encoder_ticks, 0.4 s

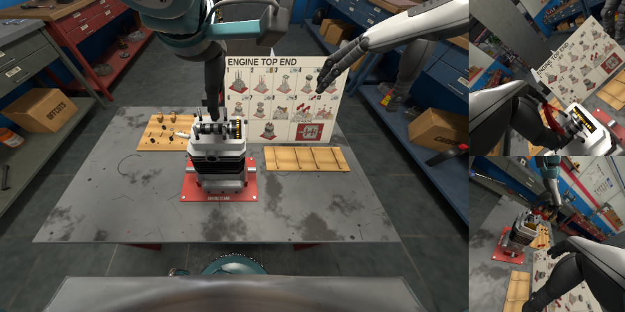R joints 123 67 -79 117 115 -76 -4, 432 -217 329, 0 0 -100, 50 87 0, 96, tips 16 -12 123, 21 105 124, 4 106 126. L joints 149 21 -106 119 92 -74 94, 449 35 308, 1 0 -100, -100 3 -1, 47, tips 15 -5 125, 15 -90 126, 6 -44 63. Torso joints 213. Base. Head 0 55. Camera 181 0 496, 57 0 -82, 0 -100 0
3453,2812,1148,3382,3361,1186,2001,96,16,-12,123,21,105,124,4,106,126,3749,2288,843,3398,3097,1208,3120,47,15,-5,125,15,-90,126,6,-44,63,213,0,0,2048,2049,2673

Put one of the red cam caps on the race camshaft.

3453,2812,1148,3383,3361,1186,2001,96,16,-13,123,21,106,124,4,107,126,3754,2249,856,3405,3112,1192,3185,32,16,-18,125,15,-78,126,6,-44,64,213,0,0,2048,2048,2674
